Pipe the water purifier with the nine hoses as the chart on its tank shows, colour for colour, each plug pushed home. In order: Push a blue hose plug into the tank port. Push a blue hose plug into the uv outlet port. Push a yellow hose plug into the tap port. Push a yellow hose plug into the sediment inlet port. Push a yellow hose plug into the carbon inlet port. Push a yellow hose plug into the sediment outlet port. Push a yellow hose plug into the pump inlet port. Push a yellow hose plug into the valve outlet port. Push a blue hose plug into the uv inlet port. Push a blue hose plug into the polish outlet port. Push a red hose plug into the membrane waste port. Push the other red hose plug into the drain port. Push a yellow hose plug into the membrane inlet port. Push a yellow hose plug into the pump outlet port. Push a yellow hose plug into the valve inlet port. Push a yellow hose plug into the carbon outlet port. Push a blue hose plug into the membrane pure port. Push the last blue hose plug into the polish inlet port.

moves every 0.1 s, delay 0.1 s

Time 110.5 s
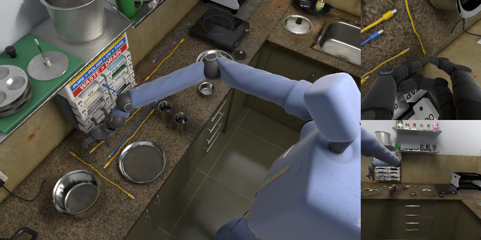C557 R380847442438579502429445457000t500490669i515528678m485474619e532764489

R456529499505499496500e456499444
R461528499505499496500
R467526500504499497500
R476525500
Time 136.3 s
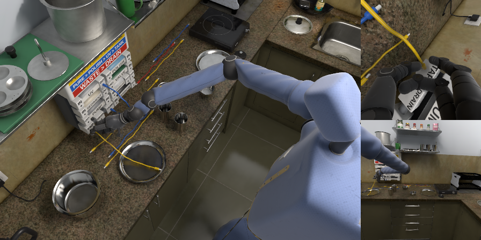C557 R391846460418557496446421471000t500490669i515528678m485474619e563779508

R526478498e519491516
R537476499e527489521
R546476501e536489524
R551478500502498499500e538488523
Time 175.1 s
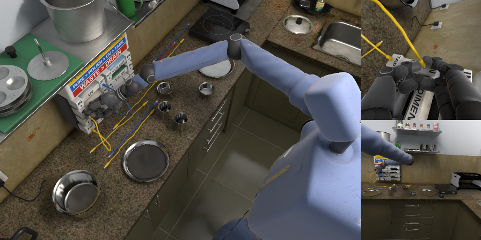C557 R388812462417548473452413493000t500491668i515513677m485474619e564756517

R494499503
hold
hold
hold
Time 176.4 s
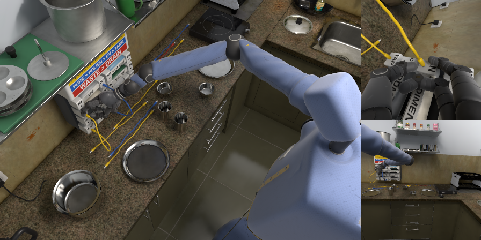C557 R387812463416548473452413493000t500482669i515526678m485474619e563756517

hold
R503499496501501502500
R506499494501503504500
R510500491501505507500
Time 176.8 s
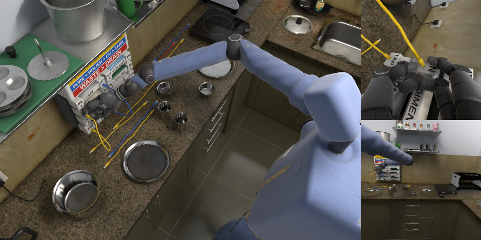C557 R388812462415546475454411494000t500483669i515525678m485474619e565758517

R511500489501506508500
R510501490501505507500
R507500493500504505500
Re503505500
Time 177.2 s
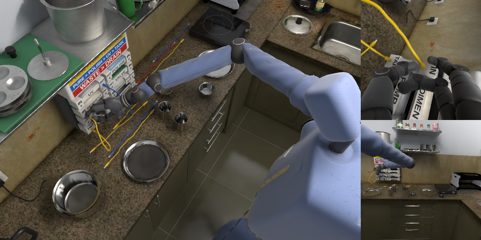C557 R391813459409538482462408496000t500483669i515525678m485474619e570764518

hold
hold
hold
Rt500512500i500490500
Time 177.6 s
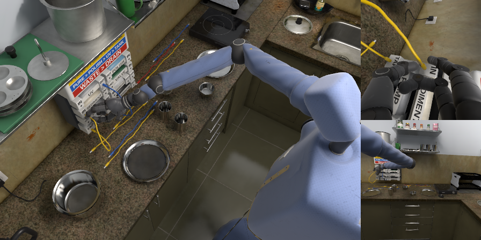C557 R391813459409538482463407496000t500483669i515525678m485474619e570764518

Rt500515499i500479493
Ri500478492
Ri500482492
hold
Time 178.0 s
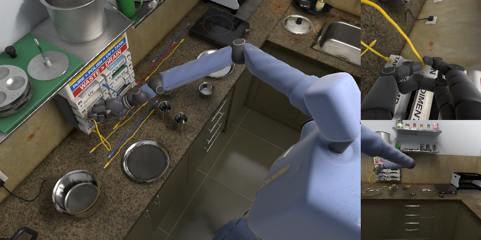C557 R391813459409538482463407496000t500493670i515512675m485474619e570764518

hold
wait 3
R495498502
R490499504
R488499506t500506497
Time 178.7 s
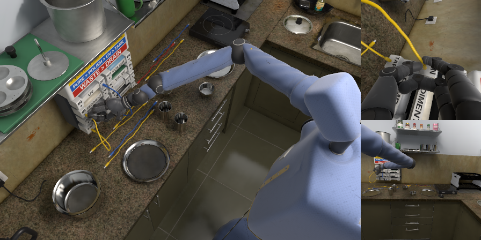C557 R391813459409537482463407496000t500493670i515510675m485474619e569764518

R487499508t500510493
R486499509t500513492i500485493
R485500509t500517490i500480489
Rt500522488i500480489
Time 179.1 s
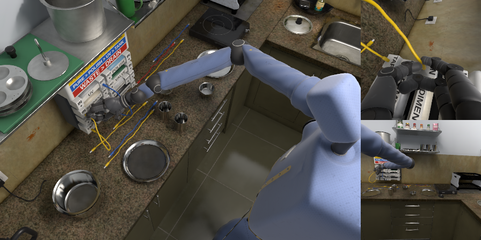C557 R389813461409538481463407496000t500492668i515508673m485474619e567765517

Rt500525485i500479488
R496497502t500525485i500480488
R501496499t500525485i500480489e502498502
R503495498e504497503
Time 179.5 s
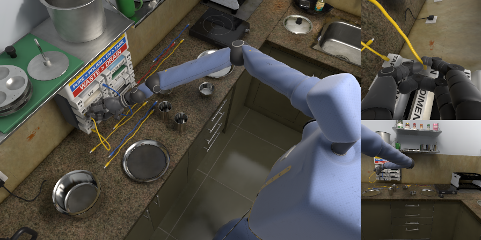C557 R389814461409538481462407496000t500496666i515510672m485474619e568765517

R504494497t500502502i500479490e503498502
Rt500503500i500481492
Rt500506497i500481491
Rt500510493
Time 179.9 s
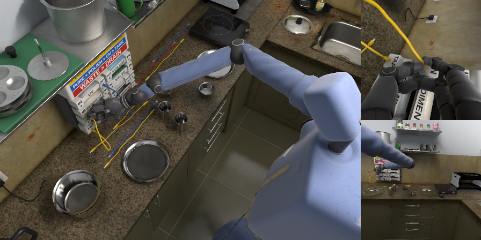C557 R390813460409538482462407496000t500495668i515509673m485474619e569764518

hold
Rt500512492
R501497498t500514491
R502496498t500516490
R502495498t500518489
Rt500520488
Rt500521487
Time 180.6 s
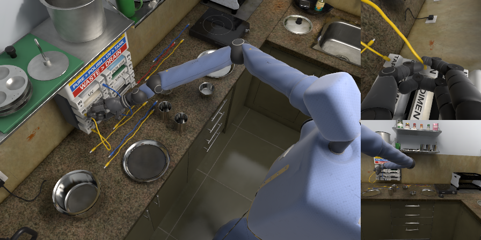C557 R390813460409538482462408496000t500496668i515510673m485474619e569764518

Rt500522486
hold
Rt500504495i500518505
Rt500496498
Rt500488500
Rt500490499
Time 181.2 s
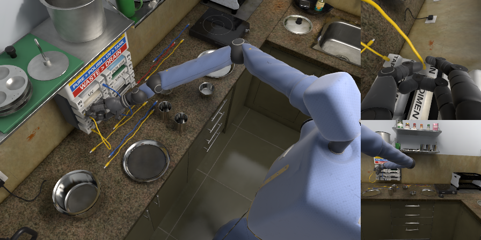C557 R390812460409537482463407496000t500489668i515525678m485474619e569764518

Rt500499500i500503500
Rt500503501
Rt500505502
hold
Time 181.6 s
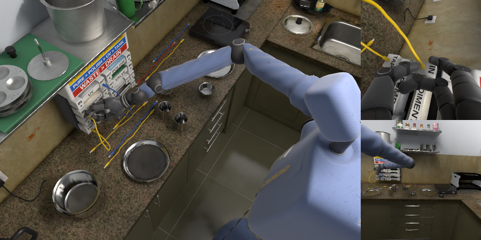C557 R390812460409537482463407496000t500488669i515528678m485474619e569764518

hold
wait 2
R500499498
R500500498
R499500498
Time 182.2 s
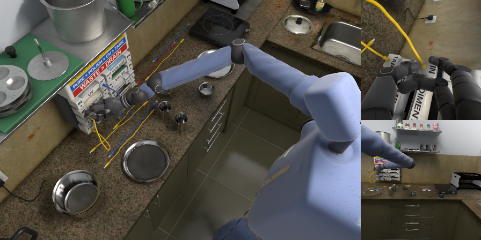C557 R390812460409537482463407496000t500490670i515528678m485474619e569764518

R499500499
hold
hold
hold
R505497500
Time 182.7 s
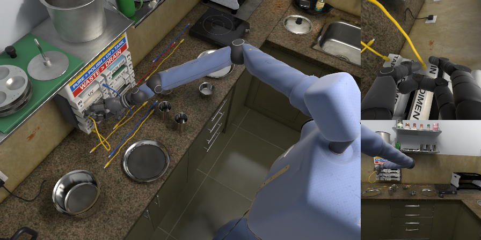C557 R390813460409537482463407496000t500490669i515528678m485474619e569764518

R511495502
R520489503
R529484502
R540484504e534491518
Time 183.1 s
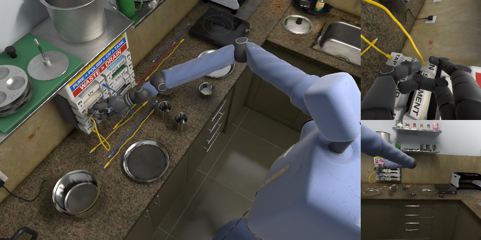C557 R398809462409538482463407496000t500490669i515528678m485474619e576763522

R549486506e542491520
R554486507e547491520
R555486507e549490519
R555485505499501498500e547487517
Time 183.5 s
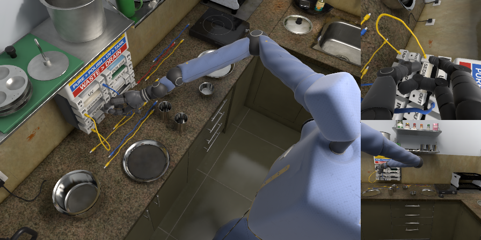C557 R419804465409537483463407496000t500490669i515528678m485474619e595758530

R554485503498502496500e546485515
R555484502497502495500e546483513
R555484502497502494500e545482511
R556486502497503493500e545481510
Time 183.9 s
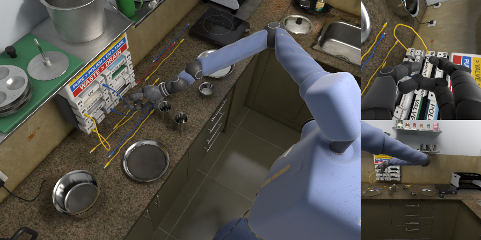C557 R443798467411543484457410501000t500490669i515528678m485474619e614752536

R555488504497504493500e544480508
R554494509497504493500e546481506
R552500516497504492500
R548510523497505491500
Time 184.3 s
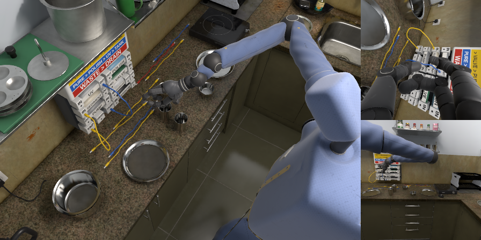C557 R466796471414550488449415508000t500490669i515528678m485474619e633744538

R543517529496506490500
R536524532496506491500e536491498
R529527534497506491500
R523527532497506492500
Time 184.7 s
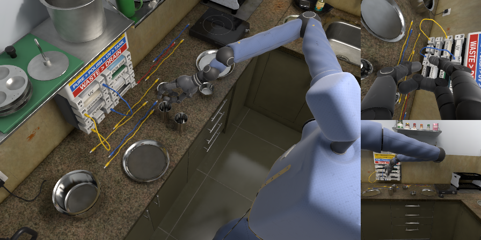C557 R481806485420560492440422517000t500490669i515528678m485474619e648741538

R517524528498505494500
R513521523499504495500
R509516518499503496500
R506511512499502497500
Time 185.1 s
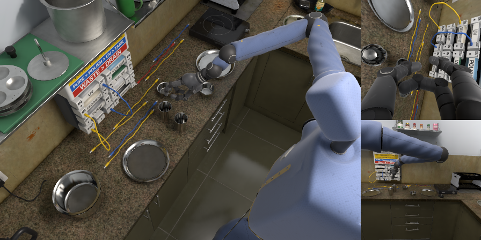C557 R487815496425566495435427523000t500490669i515528678m485474619e654741537

R504506507500502498500
R502502502
hold
hold
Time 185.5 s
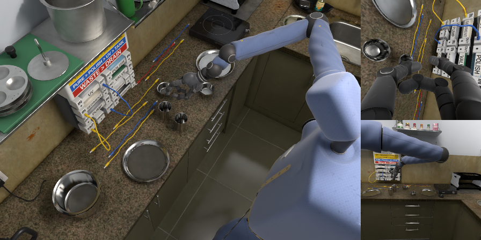C557 R488818498426567496434428524000t500490669i515528678m485474619e654741537

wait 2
B500500501
B499495508
B499486521
B499476535
B499468546
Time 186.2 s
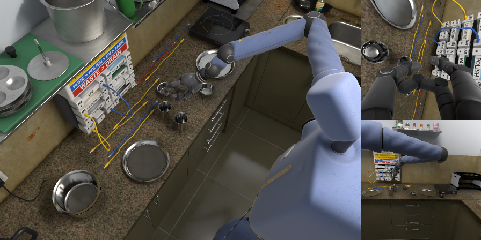C557 R484817495426567493434428521000t500490669i515528678m485474619e646741543

B498463553
B498462555
B499466551
B499471543
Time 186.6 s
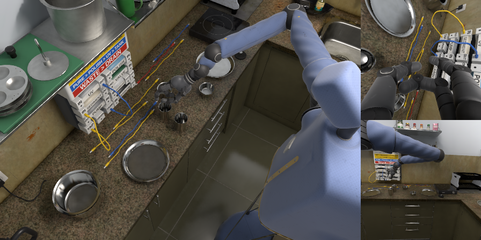C557 R471818487428567482431428511000t500490669i515528678m485474619e623741558

B499479531
B499489517
hold
hold
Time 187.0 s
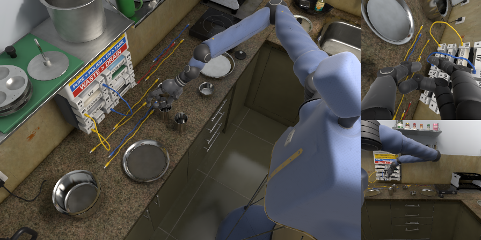C557 R464818481429567477430429506000t500490669i515528678m485474619e613741563

hold
hold
hold
hold
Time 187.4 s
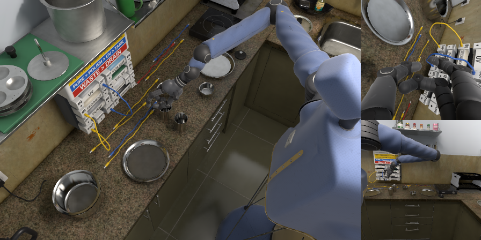C557 R464817481429567477430428506000t500490669i515528678m485474619e614741563

hold
hold
R502499503500501499500
R503501510500502498500
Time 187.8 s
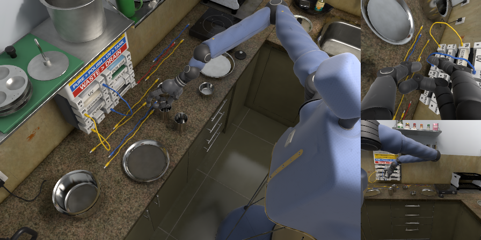C557 R464818482430567477430429506000t500490669i515528678m485474619e614741563

R505503520500503497500
R507505528500504495500
R508506538500506493500
R509508544500508492500
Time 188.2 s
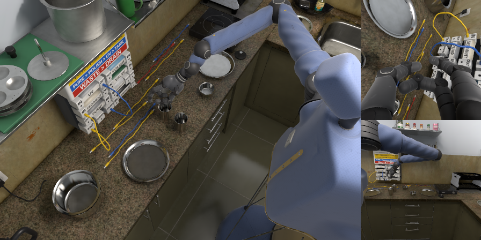C557 R467820494433572481426434511000t500490669i515528678m485474619e618740563

R511509549500509492500e514492502
R512509551501509492500e513491502
R511509551501509492500e509494501
R511510551501509492500e506497500
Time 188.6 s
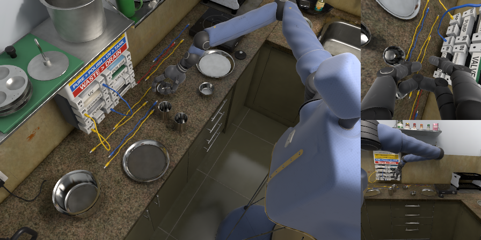C557 R471825516440579489421442521000t500490669i515528678m485474619e623737564

R511510551501510492500e504497500
R511509550502510492500e501497500
R511510550502510492500e499499500
R511510551502510493500e499499500
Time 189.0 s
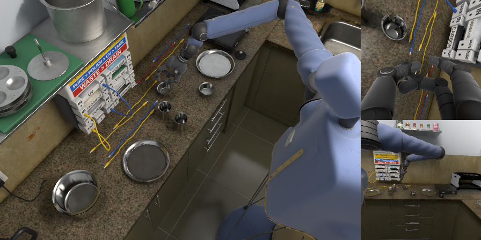C557 R476830538448585497419451532000t500490669i515528678m485474619e625735564

R511510551502510493500e498499500
R511510551502510493500e497500500
R511510550503511494500e495501500
R511511550503511494500e493501500
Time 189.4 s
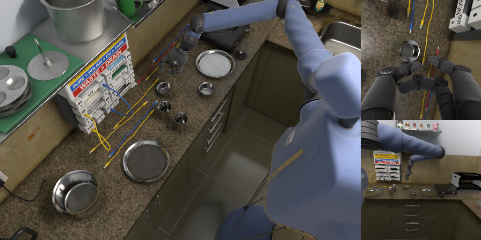C557 R481836560456590506420458542000t500490669i515528678m485474619e625735564

R510510551504511494500
R510510551504511494500
R510511549504510495500
R511512550504510495500
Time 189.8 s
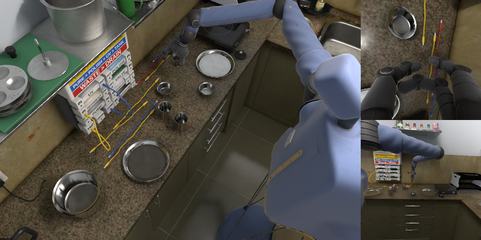C557 R485841582465593515424463553000t500490669i515528678m485474619e621736564

R512512551504511495500
R511511550505511495500e481503498
R510511550505511496500
R510511551505511496500
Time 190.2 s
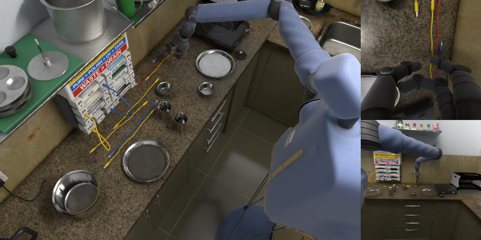C557 R490847604475594524430465562000t500490669i515528678m485474619e615737563

R512514550505511496500
R511513549506510496500
R511514550506510496500
R510514550506510497500e468509493
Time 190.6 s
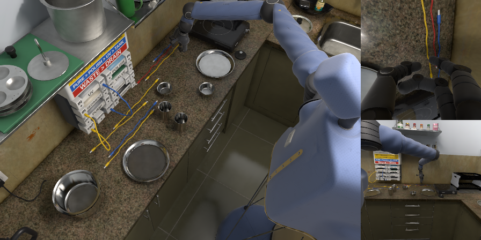C557 R495854627485593533438465570000t500490669i515528678m485474619e607741562

R510515548507510498500
R510514547507509498500
R510515541506508498500
R508514535505507498500
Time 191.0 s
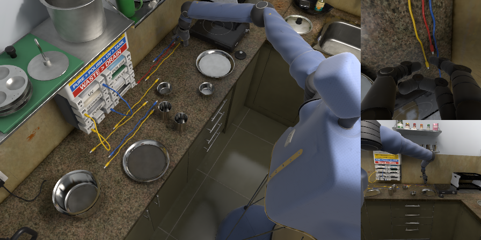C557 R499861647493591540446462575000t500490669i515528678m485474619e595745559

R506513527505506499500
R505512519504504499500
R503508511503502500500
R502506505502501500500
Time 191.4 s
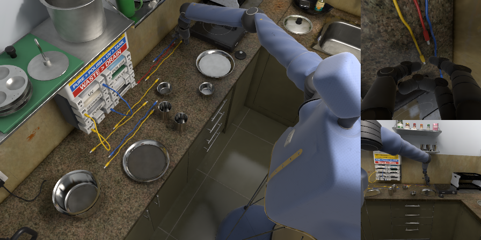C557 R501867657497589545451460577000t500490669i515528678m485474619e587750556

R502503501
hold
hold
hold
hold
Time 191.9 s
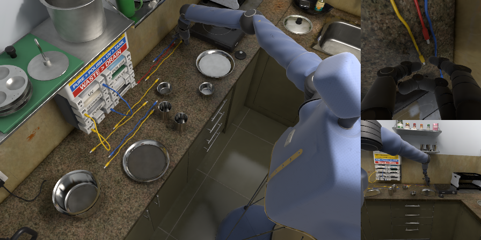C557 R502868657497589545451459577000t500490669i515528678m485474619e586751555

hold
R501496499
hold
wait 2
R501500499
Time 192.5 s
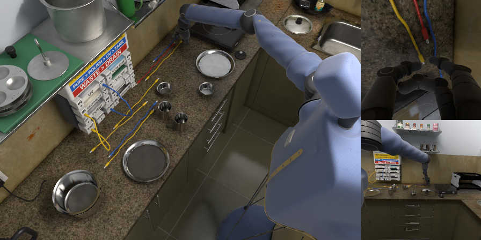C557 R502868658497589545451459577000t500490669i515528678m485474619e586751555

R501504501
R501508503501501500500
R501511503
R501511502
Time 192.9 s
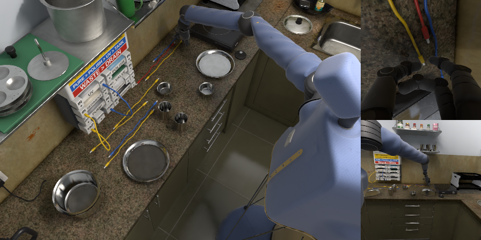C557 R502872659497589546452459577000t500490669i515528678m485474619e582754553

R503509501
R503505499
R501502498
R501499498t500500499
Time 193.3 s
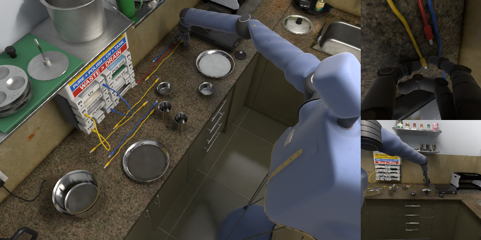C557 R502875660498589546452459577000t500491669i515528678m485474619e581756552

Rt500501496
Rt500498497
Rt500501498
Rt500500501i500488500
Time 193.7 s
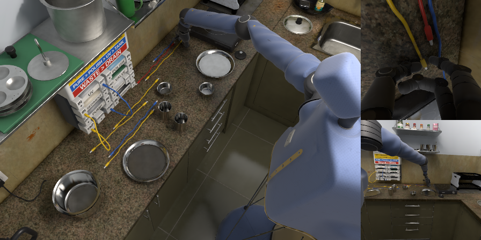C557 R502875660498589546452459577000t500490666i515528678m485474619e580756552

Rt500501502i500483498
Rt500499503i500483497
Ri500481494
Rt500500501i500480493
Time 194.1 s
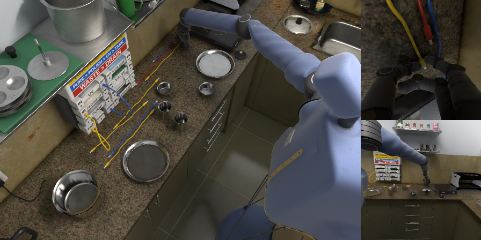C557 R502875660497589546452458577000t500490669i515514677m485474619e581756552

Rt500503497i500480491
Rt500503496i500479490
Ri500479489
Rt500506495i500479489
